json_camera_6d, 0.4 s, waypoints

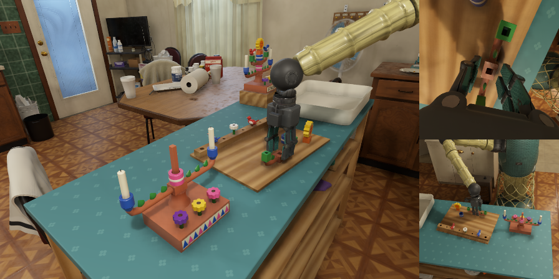R 219 30 803, 5 90 44, 67 30 -68, 44. Camera 436, -5 -90 -44
{"arm": {"position": [0.219, 0.030, 0.803], "rotation": [0.744, -0.325, 0.584, 0.667, 0.301, -0.682], "gripper": 0.044}}

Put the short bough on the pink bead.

{"arm": {"position": [0.220, 0.044, 0.810], "rotation": [0.739, -0.326, 0.590, 0.673, 0.298, -0.677], "gripper": 0.044}}
